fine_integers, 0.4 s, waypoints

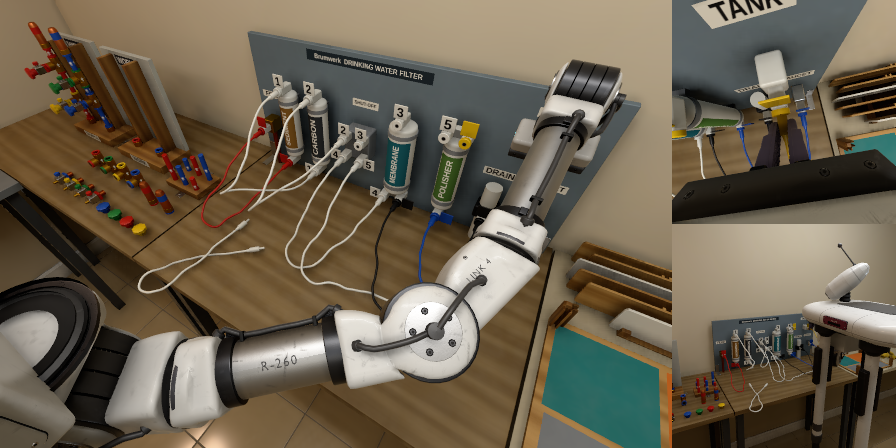R 906 -332 288, 46 -1 -89, 0 -100 1, 12. Base. Camera 293 -296 684, 57 39 -72, 54 -84 -4
90567,-33172,28794,30425,96,7464,1167,0,0,0

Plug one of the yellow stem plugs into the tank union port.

90497,-33195,28691,30416,97,7487,2465,-30,4,-2
